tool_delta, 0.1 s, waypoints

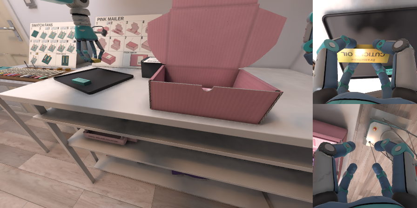R 210 16 109, 0 100 0, -67 0 -75, 46, tips 0 -30 123, 30 0 123, 0 29 123, -30 0 123. L -298 85 527, -1 100 -1, 99 1 15, 38, tips 0 26 122, 27 0 122, 0 -26 122, -26 0 122. Base. Head 12 32. Camera 955, 0 54 84, 100 0 0

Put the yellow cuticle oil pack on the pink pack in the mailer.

R500500501500500498501i500500500m500500500r499500501 L452541471500500530485t500486494i480500492m500520491r519500492 B501500500 E498500
